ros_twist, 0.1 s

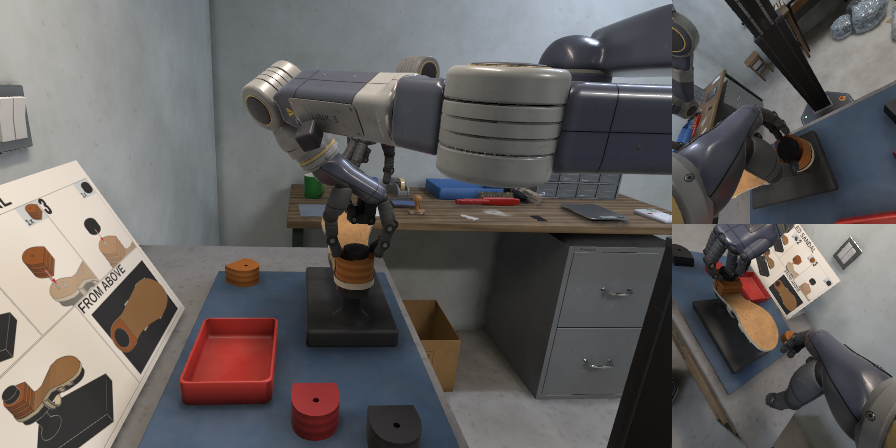R 406 -288 1079, 0 0 -100, 88 48 0, 69, tips 15 5 125, 24 89 125, 6 89 125, -10 40 67, -21 39 60. L 459 -29 1032, -1 0 -100, 99 14 -1, 43, tips 15 -17 124, 24 -77 125, 6 -75 123, -10 -40 66, -21 -39 59. Base. Camera 538 547 1252, -8 -95 -31, -100 7 4

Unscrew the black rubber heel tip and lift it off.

right_twist: {linear: {x: 0.000, y: 0.000, z: 0.000}, angular: {x: 0.00, y: 0.00, z: 0.00}}
right_gripper: {position: 0.069}
right_thumb: {thumb_x: 0.000, thumb_y: 0.000, thumb_z: 0.000}
right_index: {index_x: 0.000, index_y: 0.000, index_z: 0.000}
right_middle: {middle_x: 0.000, middle_y: 0.000, middle_z: 0.000}
right_ring: {ring_x: 0.000, ring_y: 0.000, ring_z: 0.000}
right_little: {little_x: 0.000, little_y: 0.000, little_z: 0.000}
left_twist: {linear: {x: -0.002, y: 0.002, z: 0.019}, angular: {x: 0.00, y: 0.00, z: 0.00}}
left_gripper: {position: 0.035}
left_thumb: {thumb_x: -0.004, thumb_y: -0.054, thumb_z: 0.000}
left_index: {index_x: 0.000, index_y: 0.055, index_z: 0.000}
left_middle: {middle_x: -0.003, middle_y: 0.059, middle_z: -0.004}
left_ring: {ring_x: 0.000, ring_y: 0.000, ring_z: 0.000}
left_little: {little_x: 0.000, little_y: 0.000, little_z: 0.000}
cmd_vel: {linear: {x: 0.000, y: 0.000}, angular: {z: 0.00}}
